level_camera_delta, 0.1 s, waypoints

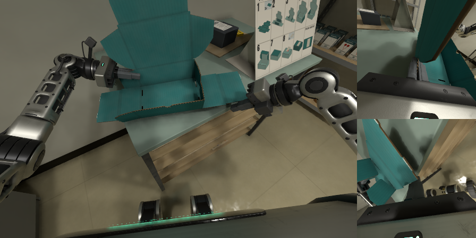R 195 361 310, -57 77 31, 75 63 -21, 0. L -149 306 416, 97 23 10, 10 0 -99, 2. Base. Head -6 54. Camera 388, 0 81 59, 100 0 0

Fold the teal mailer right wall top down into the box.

R475471524506499494500 L499506499501500500498 B501500500 E501497
